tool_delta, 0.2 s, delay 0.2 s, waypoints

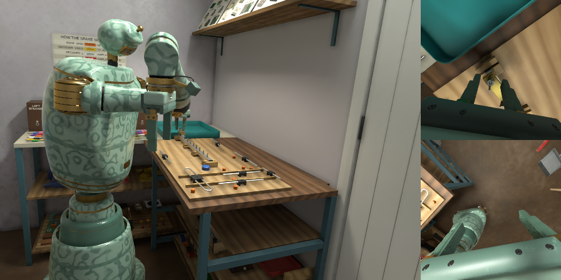R -115 169 691, 0 100 0, -13 0 -99, 110. L -169 348 1763, 0 100 0, 90 0 -44, 42. Base. Camera 440, 1 23 97, 100 -6 0

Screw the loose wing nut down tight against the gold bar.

R500500500500500500500 L500500500500500451458 B500500500
